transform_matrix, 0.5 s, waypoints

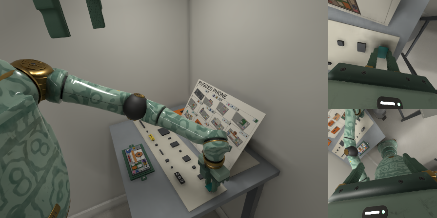R 344 54 598, 0 0 -100, 0 -100 0, 110. L 586 199 24, -1 0 -100, 49 -87 0, 25. Base. Camera 479 -217 603, -9 86 -50, 100 5 -8
right matrix: 1.000 0.001 -0.003 0.344 0.001 -1.000 -0.001 0.054 -0.003 0.001 -1.000 0.598; gripper: 0.110
left matrix: 0.874 0.486 -0.006 0.586 0.486 -0.874 -0.002 0.199 -0.006 -0.001 -1.000 0.024; gripper: 0.025
base: 0.000 0.000 0.000

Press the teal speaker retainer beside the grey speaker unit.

left matrix: 0.876 0.483 -0.003 0.567 0.483 -0.876 -0.001 0.211 -0.003 -0.001 -1.000 0.057; gripper: 0.018
